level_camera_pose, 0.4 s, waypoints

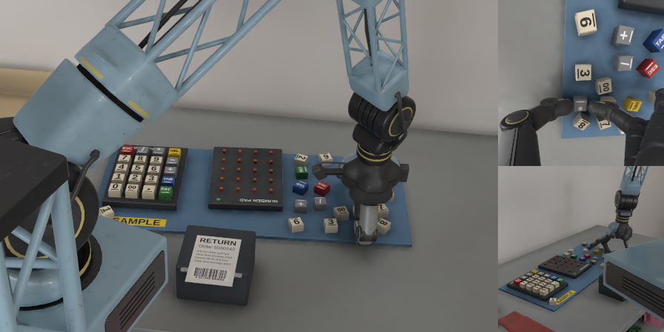R 233 977 1185, 0 99 14, 1 -13 99, 23, tips 0 -25 158, 30 125 157, 0 22 160, -30 125 157. Camera 998, 2 58 81, 100 -3 0
R558744546500599514501487599023t500500500i500500500m500500500r500500500

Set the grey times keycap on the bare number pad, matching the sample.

R558744546500599514501486599002t500502499i500499501m500494498r500499501
